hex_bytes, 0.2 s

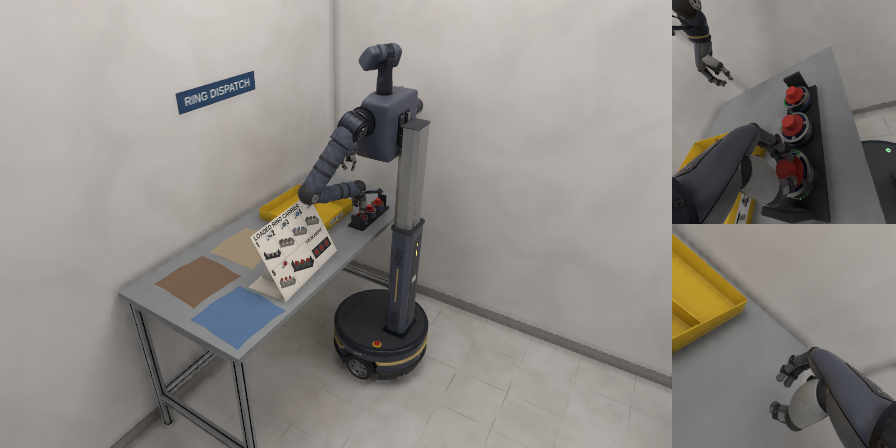R 69 1109 2478, 0 100 0, -88 0 48, 28, tips 15 25 124, 24 68 125, 7 68 125, -10 40 66, -22 39 59. L 128 1180 2082, 1 100 0, -9 0 -100, 19, tips 15 -29 124, 24 -61 125, 6 -65 125, -11 -43 55, -22 -42 50. Base. Camera 1246, 0 51 86, 100 0 0

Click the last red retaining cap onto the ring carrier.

800800800800800800B4B800800800800800800800800800800800800800800800800800800800800800BED7E3921851814765827804760839800800800800800800800800800
